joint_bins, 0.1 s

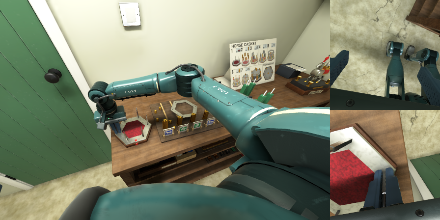R joints 84 12 -96 75 -93 82 -106, 501 -17 38, -1 0 -100, 18 98 -1, 5. L joints -8 130 21 133 126 -71 47, 304 262 233, 1 1 -100, 0 -100 -1, 110. Torso joints 373. Base. Head -29 43. Camera 101 -41 485, 63 -36 -69, -49 -87 0

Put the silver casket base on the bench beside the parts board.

128 128 128 129 128 128 129 1 129 128 128 129 128 128 128 255 128 128 128 128 128 128
